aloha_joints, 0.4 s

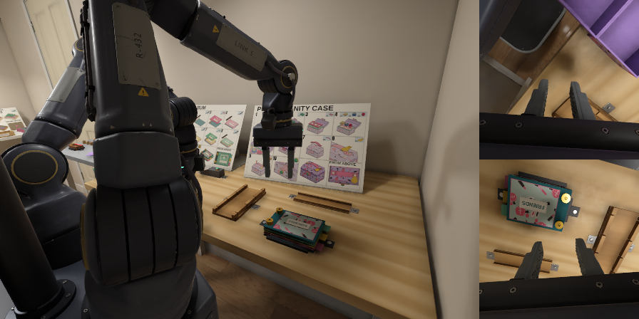R joints -62 44 -81 107 28 62 136, 421 -208 145, 0 0 -100, -31 95 0, 45. L joints -5 43 48 119 -51 62 -148, 304 -7 85, 0 0 -100, 82 57 0, 30. Torso joints 466. Base. Camera -58 -430 369, 77 54 -33, 55 -83 -7
[-0.094, 0.746, 0.839, 2.069, -0.895, 1.076, -2.588, 0.27, -1.084, 0.776, -1.411, 1.860, 0.483, 1.077, 2.380, 0.41, 0.466, 0.000, 0.000, 0.000]

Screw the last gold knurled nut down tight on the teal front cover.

done
